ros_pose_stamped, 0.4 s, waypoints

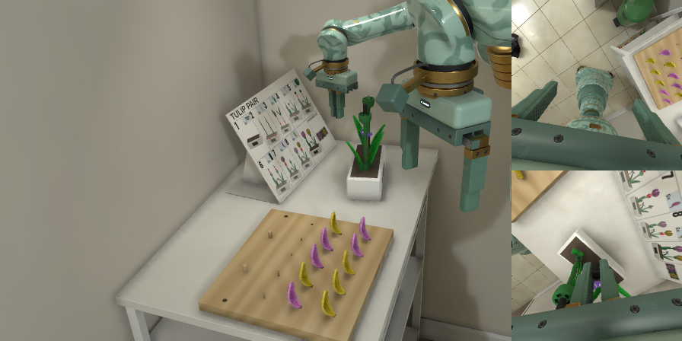R 211 -683 248, 0 1 -100, 38 -92 -1, 11. L 446 64 471, 0 0 -100, 0 -100 0, 110. Base. Camera 826 552 817, -25 -85 -47, -94 33 -10
right_pose: {position: {x: 0.2106, y: -0.6834, z: 0.2478}, orientation: {x: -0.981, y: -0.195, z: 0.002, w: 0.003}}
right_gripper: {position: 0.0107}
left_pose: {position: {x: 0.4455, y: 0.0637, z: 0.4709}, orientation: {x: 1.000, y: 0.001, z: -0.001, w: 0.000}}
left_gripper: {position: 0.1100}
base: {forward: 0.0000, left: 0.0000, turn_left: 0.000}

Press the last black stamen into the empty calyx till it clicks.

right_pose: {position: {x: 0.1210, y: -0.7213, z: 0.2776}, orientation: {x: -0.977, y: -0.212, z: 0.008, w: 0.005}}
right_gripper: {position: 0.0000}
left_pose: {position: {x: 0.4456, y: 0.0639, z: 0.4709}, orientation: {x: 1.000, y: 0.001, z: -0.001, w: 0.000}}
